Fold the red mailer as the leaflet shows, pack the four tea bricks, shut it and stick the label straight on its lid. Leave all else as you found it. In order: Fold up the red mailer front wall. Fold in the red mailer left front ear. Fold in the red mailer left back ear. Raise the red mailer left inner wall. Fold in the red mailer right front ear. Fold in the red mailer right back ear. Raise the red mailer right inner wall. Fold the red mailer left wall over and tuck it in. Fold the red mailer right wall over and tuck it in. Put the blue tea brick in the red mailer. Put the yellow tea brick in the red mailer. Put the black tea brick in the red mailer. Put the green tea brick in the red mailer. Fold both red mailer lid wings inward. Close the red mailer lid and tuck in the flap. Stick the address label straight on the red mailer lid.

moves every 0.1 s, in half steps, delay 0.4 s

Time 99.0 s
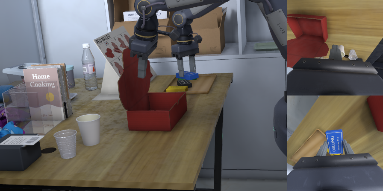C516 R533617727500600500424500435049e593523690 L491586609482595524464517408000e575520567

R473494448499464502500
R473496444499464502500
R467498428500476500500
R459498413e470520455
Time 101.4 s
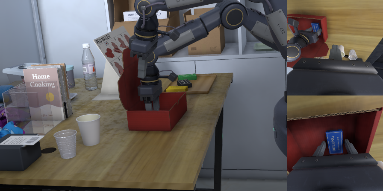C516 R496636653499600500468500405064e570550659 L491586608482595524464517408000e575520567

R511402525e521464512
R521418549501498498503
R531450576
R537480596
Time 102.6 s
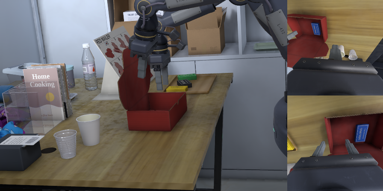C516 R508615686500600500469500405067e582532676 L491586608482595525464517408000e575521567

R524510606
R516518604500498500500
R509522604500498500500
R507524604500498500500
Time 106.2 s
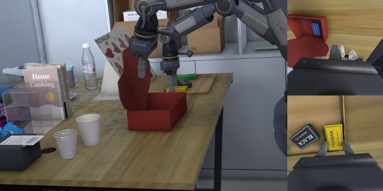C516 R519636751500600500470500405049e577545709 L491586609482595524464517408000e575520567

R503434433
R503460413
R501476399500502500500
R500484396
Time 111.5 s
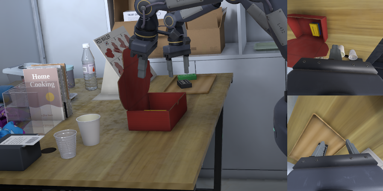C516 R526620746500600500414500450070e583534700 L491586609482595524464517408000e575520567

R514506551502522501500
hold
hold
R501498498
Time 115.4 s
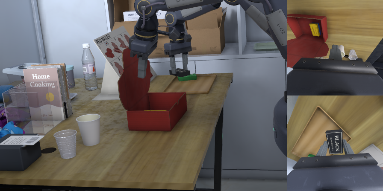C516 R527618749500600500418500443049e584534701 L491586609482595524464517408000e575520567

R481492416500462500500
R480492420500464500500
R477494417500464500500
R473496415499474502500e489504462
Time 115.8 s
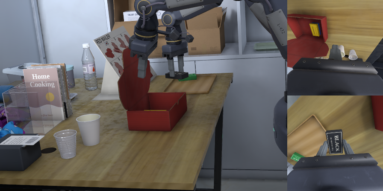C516 R523616731500600500437500423049e586530694 L491586609482595524464517408000e575520567

R468496408497482501500
R466498407500492500500
R464498402500498500500
R464500397
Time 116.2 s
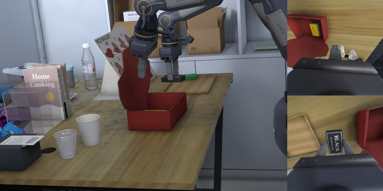C516 R518615713500600500460501408049e587528688 L491586609482595524464517408000e575520567

R464502402
R469522411
R473546426
R483576455
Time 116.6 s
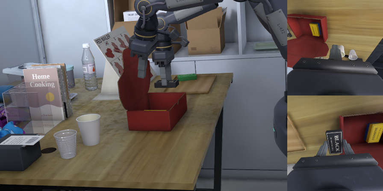C516 R511615695500600500468500405049e583531678 L491586609482595524464517408000e575520567

R494590484
R501572498
R504544502500500500515
R504516502
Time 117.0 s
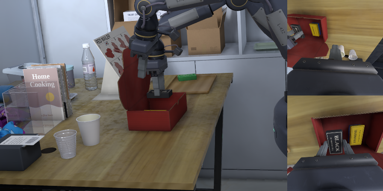C516 R503620673501600500468500405049e577537669 L491586608482595524464517408000e575520567

hold
hold
R502498501
hold
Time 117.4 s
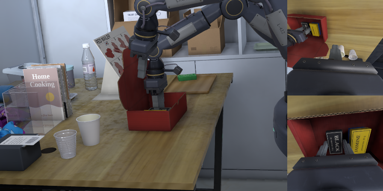C516 R502636671500600500468500405049e573543667 L491586608482595524464517408000e575520567

R502492501
R502452501e513484495
R504412506
R511404525
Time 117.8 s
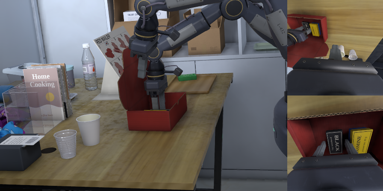C516 R502636671500600500468500405064e573544667 L491586608482595524464517408000e575520567

R520420551
R530450578
R539480593500500500506
R542494603
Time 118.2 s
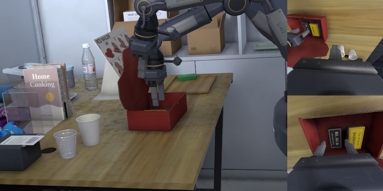C516 R502624671500600500468500405064e575540667 L491586608482595524464517408000e575520567

R541498601
R541498603501496503500
R540498600500492504500e520488542
R536500603500492504500e517492545
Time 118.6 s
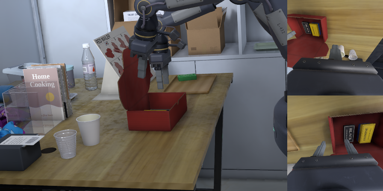C516 R509615689500600500468500405064e582532675 L491586609482595524464517408000e575520567

R532504603502490505500e512498550
R530506607502490505500
R527508603502490505500
R525508604502490505500
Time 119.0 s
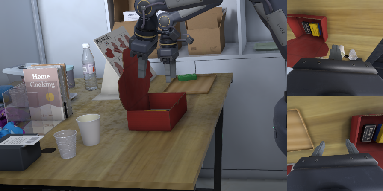C516 R516615708498600500471499404070e587528686 L491586609482595524464517408000e575520567

R525508604502490505500
R525510607502490505500
R526510605502490505500
R525508604500490504500
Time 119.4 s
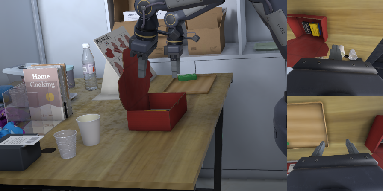C516 R523617734494600500479499402070e590528697 L491586609482595524464517408000e575521567

R525508604499490506500
R525510602501490507500
R525508602502490505500
R525508604502490505500e496548556
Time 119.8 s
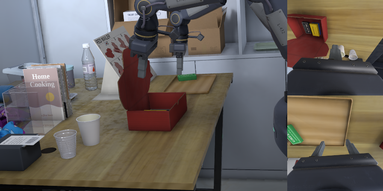C516 R528619757491600500487499401070e591531710 L491586609482595524464517408000e575520567

R525510604502490505500
R526510605502488505500
R522508594502490505500
R515504558502494505500
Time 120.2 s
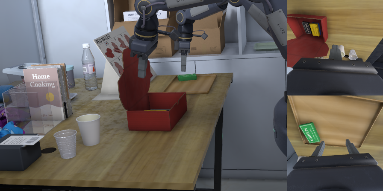C516 R533621780487599500495499400070e592539723 L491586609481595524464517408000e575520567

R506500520501498503500
hold
hold
hold
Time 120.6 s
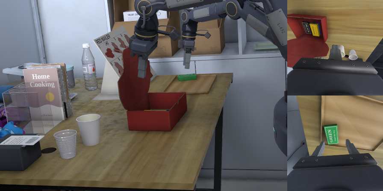C516 R538623799484599499502499400070e592553736 L491586609481595524464517408000e575520567

hold
R501530498
R501560498
R501562498
R501540498
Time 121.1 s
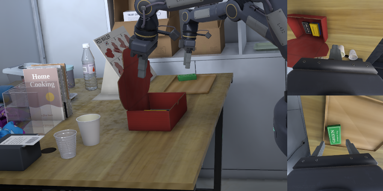C516 R538624802483598499503500400070e592555738 L491586609482595524464517408000e575520567

R502518496
hold
R501498498
R503498499500500500460
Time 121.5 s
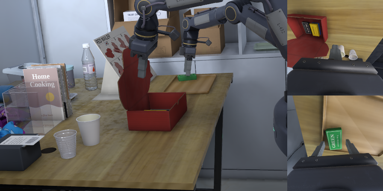C516 R538634802483598499503500400070e591558739 L491586609482595524464517408000e575520567

R503498499500500500460
R503498499500500500460
hold
R501498498
R501498498500500500460
R501498498500500500490
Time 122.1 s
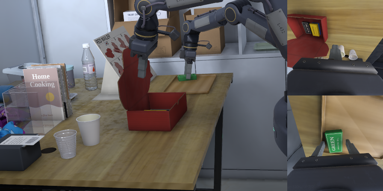C516 R538636802483598499503500400070e591559740 L491586609482595524464517408000e575520567

R501498498500500500490
R501498498500500500490
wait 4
R502454496
R498414490500502500500
R494412462502506501500
R488438431500508500500
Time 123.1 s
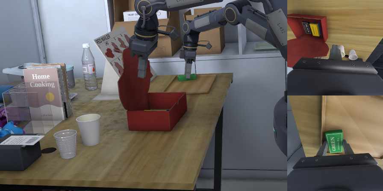C516 R538636802483598499503500400049e591559740 L491586609482595524464517408000e575520567

R481462407500510500500e499428436
R480484400500510500500
R479492398500512500500
R480490396500512500500
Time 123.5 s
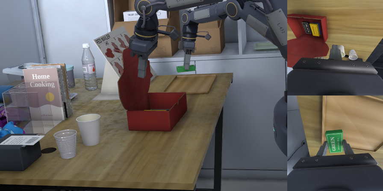C516 R537624799482598500501500400049e593551736 L491586609481595524464516408000e575520567

R480492396498510499500
R478492395498510499500
R479492398500510500500
R479492398500510500500
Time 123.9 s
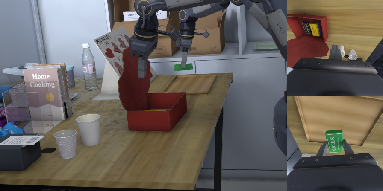C516 R533619778482598502493500400049e594536722 L491586609482595524464517408000e575520567

R480492400500510500500e496480443
R478492395500510500500
R479492398498510499500
R478494400498510499500
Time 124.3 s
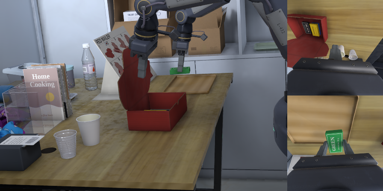C516 R528617756482598503485500401049e595528710 L491586609482595524464517408000e575520567

R478494400500510500500
R477494401500510500500
R473494397500508500500
R468496402500506500500
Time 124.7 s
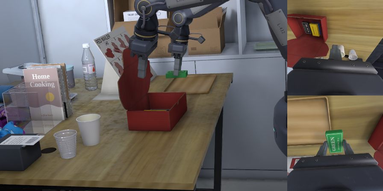C516 R523616734483598504477500403049e595524698 L491586609482595524464517408000e575520567

R468498403
R465500400
R462498401e476518443
R465500404
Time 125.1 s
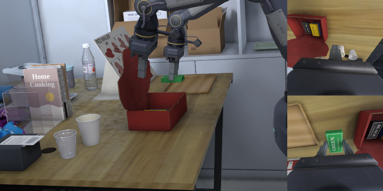C516 R517615711483598505470500405049e594523686 L491586609482595524464517408000e575520567

R467506405
R468518412
R478550439
R490578469
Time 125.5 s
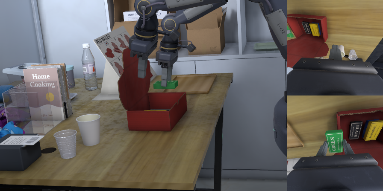C516 R509615690484598506469500405049e590525675 L491586609482595524464517408000e575520567

R499570493
R500540500499502502515
R502516501
R504504502500500500500
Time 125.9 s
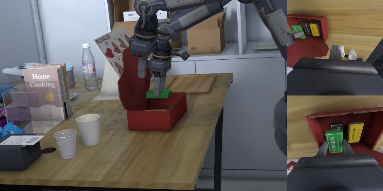C516 R502620672484598506469501405049e584531665 L491586608482595524464517408000e575520567

hold
hold
hold
R502490501 L500492504
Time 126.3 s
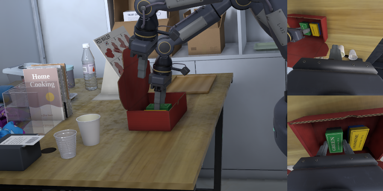C516 R502631671483598506468500405049e580535664 L491586608482595524464517408000e575520567

R504452502 L494462522498498504500
R506412507 L490430540496496505500
R517402530 L487414551493494506500
R528420553500498500500 L486418553493494506500
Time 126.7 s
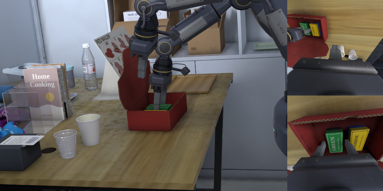C516 R502631671483598506468500405064e580535664 L491586608482595524464517408000e575520567

R533446562500492500500e534468536 L492430565495494506500
R531468556497484501500e529474538 L500446577495494506500
R524482544497474503500 L507468589494494508500
R517488530497468505500 L514490593494494508500
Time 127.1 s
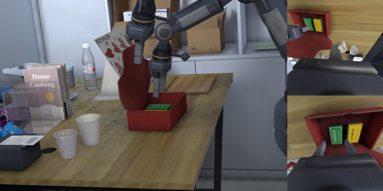C516 R503616673483598506468500405064e586529667 L488574615478595521466513407000e573520572

R514492522497464505500 L520502595495496506500
R514490522497462507500 L522504596495496506500
R513490524497462507500 L520506595493494506500
R514490522497462505500 L520506591495494506500
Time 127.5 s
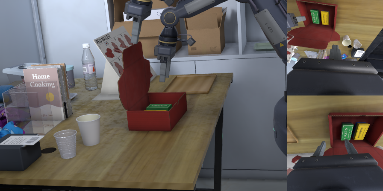C516 R509608685481598502480498402064e593523675 L488562632473595516470507405000e570521583

R513490519497464505500 L512502554
R513490519497464505500
R515488520497462507500 L502498496500500500500
R517490521495462506500
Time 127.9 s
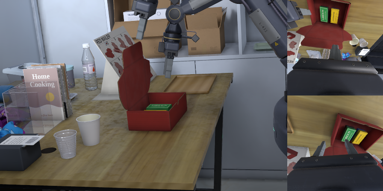C516 R512606690477597494508496400064e598520685 L491563653468594510474501403000e569524598

R516490523496464505500
R512490521497464505500
R515490520497462505500
R515490520497464505500
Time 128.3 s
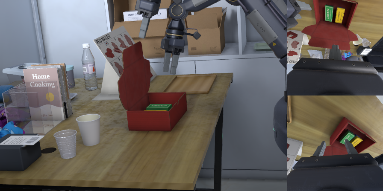C516 R515604695476596485536495407064e601519694 L493564660467594508475500403000e569525603

R515488520497464507500
R518488519497462507500
R520486514497462505500
R517484506497464505500
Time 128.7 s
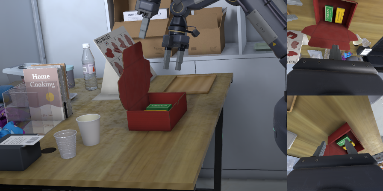C516 R518603700478594476561494421064e604520701 L493564660467594508475500403000e569525603

R511486490497462507500
R505492476496464505500
R502494468497464505500
R501496470497466505500e483508494
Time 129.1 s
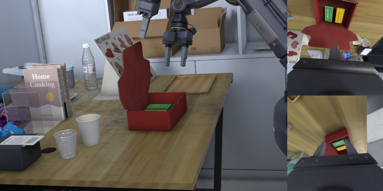C516 R521600704481593468581496441064e605521707 L493564660467594508475500403000e569525603

R502496481498478504500 L503498499
hold
hold
hold
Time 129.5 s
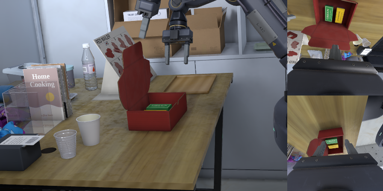C516 R522598700487591461594499466064e604522709 L493564660467594508475500403000e569525603

B501501499
B505508493
B512520482
R498500495 B517527474
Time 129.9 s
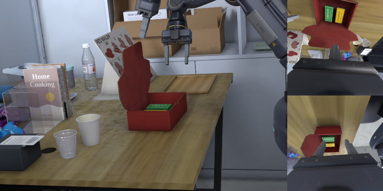C516 R522598698489591459597500476064e603523708 L493564660467594508475500403000e569525603

B516526476
B509516486
hold
hold
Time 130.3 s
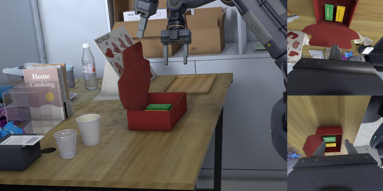C516 R520598698488591459596500472064e601523706 L490564661467594510472500404000e565525602

hold
hold
hold
hold
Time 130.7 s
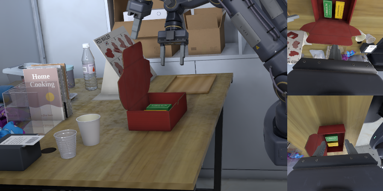C516 R518598697487591460595500468064e599523701 L486564661468594511468500405000e558525599

hold
R493484519487500505480 L489520504
R483472541473500510500 L479540508
R471474548466500511500 L483542508
R462480540466500511500 L497526501
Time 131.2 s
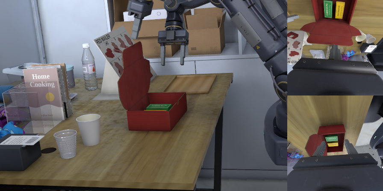C516 R518598697487591460595500468064e599523702 L486564661467594511468500405000e558525599

R451486530466500511500 L512514492
R442494521466500511500 L523512489
R435500516466502511500 L528516487
R439502513468502512500 L528520487
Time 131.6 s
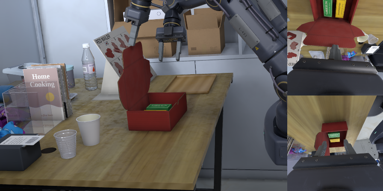C516 R514594704482582446595500469050e596527708 L483571663468594511468500405000e556527601

R464500506481500509500 L528528487
R487500500 L528538487
L531552486
L531566486
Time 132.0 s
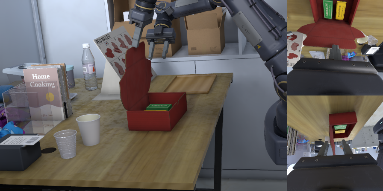C516 R502592710476565428595499468044e585542717 L487571662466593512468500405000e559524597

L526564488
L518560491
L502558496
L496554498
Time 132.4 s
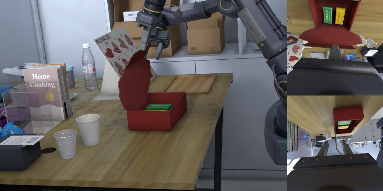C516 R498593711474557422595500469044e581549720 L493576660466593512468500405000e563521592

L520522490
L548488478500502500540
L535480468505514503540
L505490460511526505540
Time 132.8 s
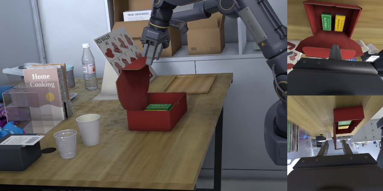C516 R498593711474557422595500468044e581549720 L496589659467594511468500405000e563520591

L485496456513532506540
L486492458515534507533
L488492459515534507500
L488494459513534506500
